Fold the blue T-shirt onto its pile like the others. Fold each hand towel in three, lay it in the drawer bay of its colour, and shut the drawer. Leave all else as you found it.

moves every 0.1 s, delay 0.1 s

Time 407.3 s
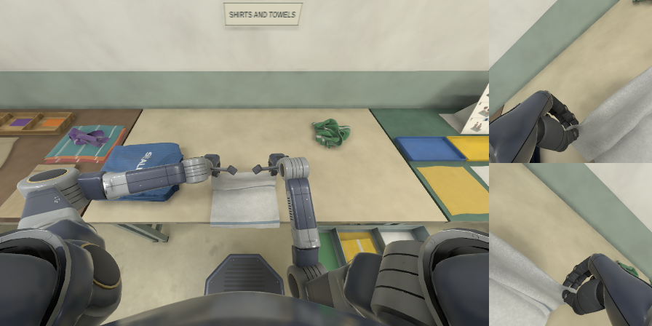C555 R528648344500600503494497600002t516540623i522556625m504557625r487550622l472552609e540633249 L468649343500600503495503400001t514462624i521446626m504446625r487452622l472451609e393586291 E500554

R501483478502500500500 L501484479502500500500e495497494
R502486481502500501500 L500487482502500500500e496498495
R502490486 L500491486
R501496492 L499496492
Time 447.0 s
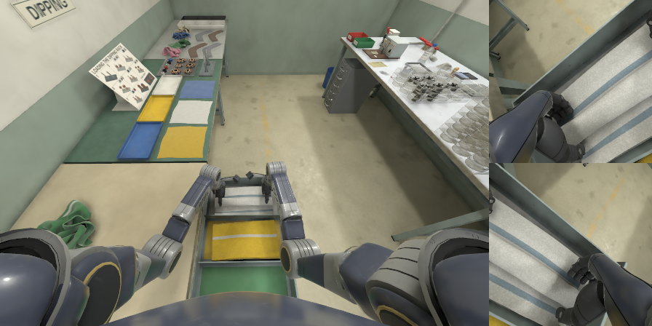C555 R525693337500587450498550587058t515511624i521583625m504583625r487583622l472585609e536630263 L469697335501587451500451413056t515489625i521417625m504418625r488417622l472415609e440631265 E500554

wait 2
Lm501498500
Li499499500
L500500500
L500500503
L500500505
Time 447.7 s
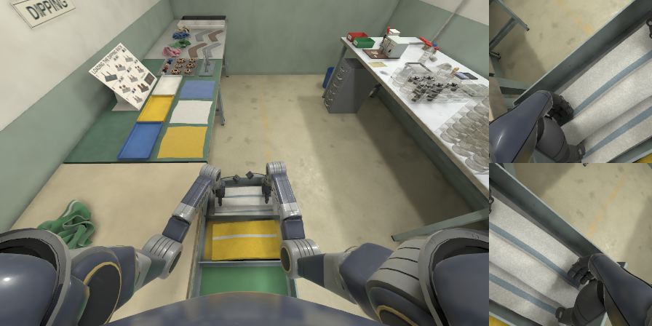C555 R525693337500587450498550587058t515511624i521583625m504583625r487583622l472585609e536630263 L469696335501587450500450413057t515489624i521418626m505417625r488417622l472415609e439631265 E500554

L500501506i500498499m500498501
L500501505
Lm499498501
Li501498500
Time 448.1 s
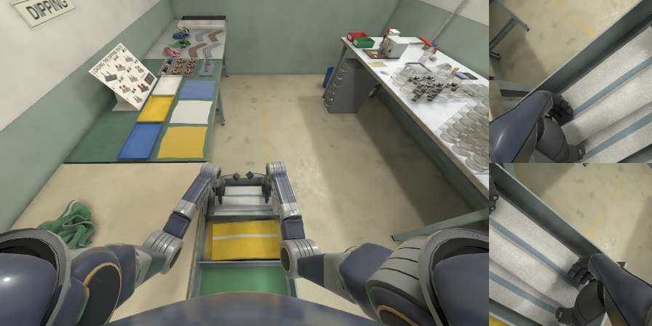C555 R525693337500587450498550587058t515511624i521583625m504583625r487583622l472585609e536630263 L469697337501587450500450413056t515489624i520418625m505417625r488417622l472415609e439630267 E500554

hold
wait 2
R501503499 L499498499m500498500
R502506498 L499496498499500500500
R502505493498500500500 L499496492497500501500i500498501
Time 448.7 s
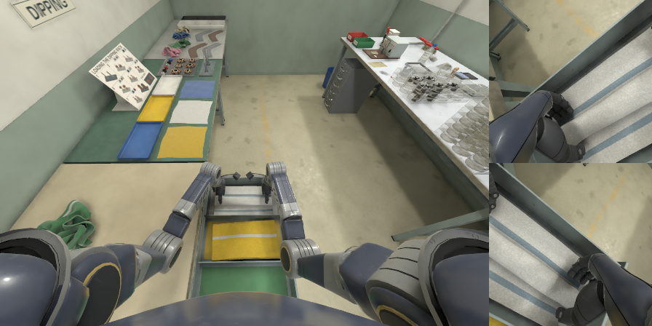C555 R525694337500587450498550587058t515511624i521583625m504583625r487583622l472585609e536630263 L469696338501587450500450413057t515489624i521417625m504417626r488417622l472415609e439630267 E500554

R501502487496500500500 L500497486496500501500
R500500485496500500500 L501498483496500500500i500501500
R500499485496500500500 L501499483496499500500m500501500
R500498485496500500500 L501500483496500500500
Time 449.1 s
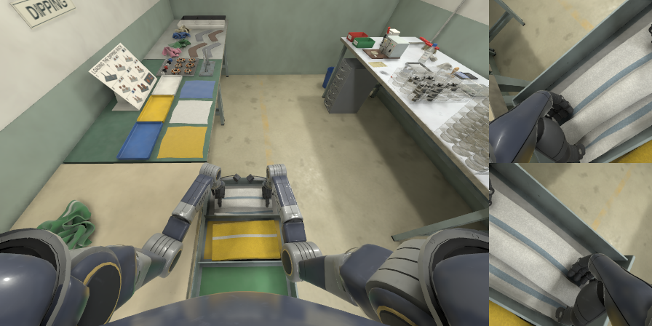C555 R525695331500584446498554584058t515511624i521583625m504583625r487583622l472585609e537631261 L469695332500584446501446416058t515489624i521416626m504415626r488417622l472415609e440631265 E500554

R500498485496500500500 L500499484496500500500
R501497485496500500500 L500497484496500500500m500501500
R501494485497500500500 L500494484496500500500
R500492486498500500500 L500492484497500500500
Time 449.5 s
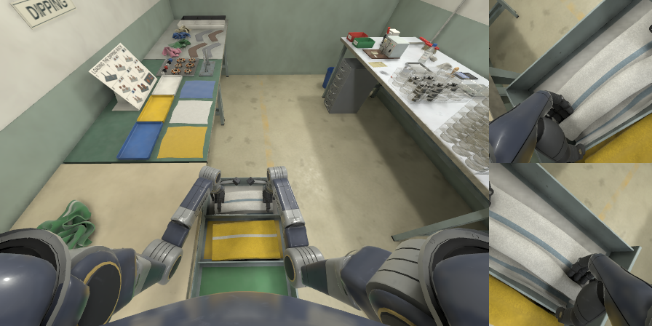C555 R525694325500581441499559581058t515511624i521583625m504583625r487583622l472585609e538632258 L469694325500581441501441419058t515489624i521417625m504416626r488417622l472415609e440632261 E500554

R499491486 L500491485
R500490487 L500490486
R501490488501500500500 L500489488501500500500
R500491491 L500491490502500500500
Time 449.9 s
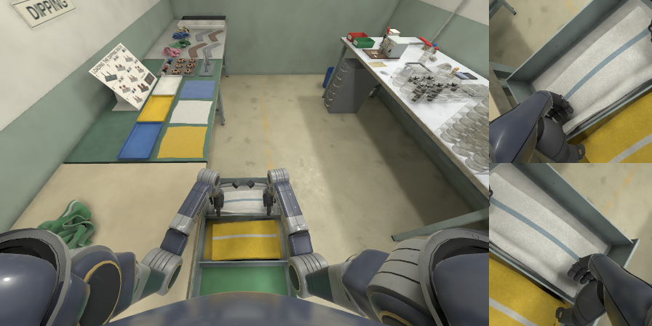C555 R525690319501580440499560580058t515511624i521583625m504583625r487583622l472585609e541633254 L469690319500580440501440420057t515489624i521417625m504417626r488417622l472415609e441633256 E500554

R500493493501500500500 L500493493
R500496496 L500496497
hold
hold
